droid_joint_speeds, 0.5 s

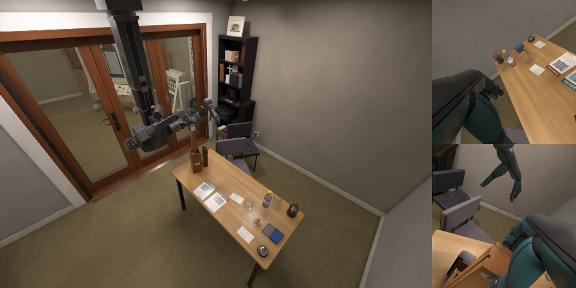R joints 130 -7 -83 69 -61 68 -166, 369 254 569, 0 0 -100, 34 94 0, 43, tips 15 16 124, 21 74 125, 4 75 126, -12 67 122. L joints -6 86 58 105 91 -105 13, 375 514 537, 0 0 -100, -100 0 0, 96, tips 15 12 123, 21 -106 124, 4 -106 125, -13 -107 122. Torso joints 407. Base. Camera 1522 -529 1465, -57 54 -62, 68 73 1

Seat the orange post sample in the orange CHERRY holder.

[0.01, -0.02, 0.02, -0.06, 0.01, 0.03, -0.02, 0.70, 0.000, 0.000, 0.000, 0.000, 0.000, 0.000, 0.000, 0.000, 0.000, 0.000, 0.000, 0.000, 0.00, 0.00, 0.00, 0.00, 0.00, 0.00, 0.00, 0.00, 0.000, 0.000, 0.000, 0.000, 0.000, 0.000, 0.000, 0.000, 0.000, 0.000, 0.000, 0.000, 0.000, 0.000, 0.000, 0.000]
